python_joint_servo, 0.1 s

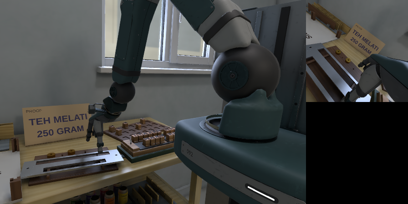R joints 76 34 132 -24 15, 197 -441 70, 16 1 -99, 4 -100 0, 71, tips 15 -12 123, 15 104 124, 6 43 74. Torso joints 626. Base. Camera 411 212 365, -56 -80 -20, -82 57 5
arm.servo_j([1.321, 0.596, 2.311, -0.427, 0.264])
arm.gripper.move(0.071)
arm.move_thumb(0.015, -0.012, 0.123)
arm.move_index(0.015, 0.104, 0.124)
arm.move_middle(0.006, 0.043, 0.074)
torso.move(0.626)
base.move(0.000, 0.000, 0.000)

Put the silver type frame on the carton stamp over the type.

arm.servo_j([1.302, 0.606, 2.298, -0.428, 0.290])
arm.gripper.move(0.070)
arm.move_index(0.015, 0.106, 0.124)
arm.move_middle(0.006, 0.044, 0.074)
